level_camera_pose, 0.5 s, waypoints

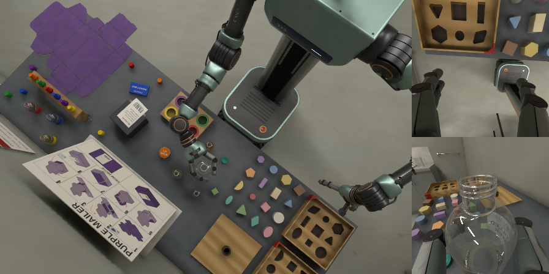R 15 1158 43, 49 34 -81, -86 0 -52, 22, tips 0 -22 143, 12 15 144, -12 20 145. L 516 1149 -30, 0 100 0, -78 0 63, 126, tips 0 75 145, 12 -74 147, -12 -74 147. Base. Camera 1303, 0 99 17, 100 0 0
R504789261549534419414500448022t500500500i500500500m500500500 L629787242500600500422500563126t500500500i500500500m500500500 B500500500

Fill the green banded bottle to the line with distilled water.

R502784262549534419414500448008t500515495i500490497m500489496
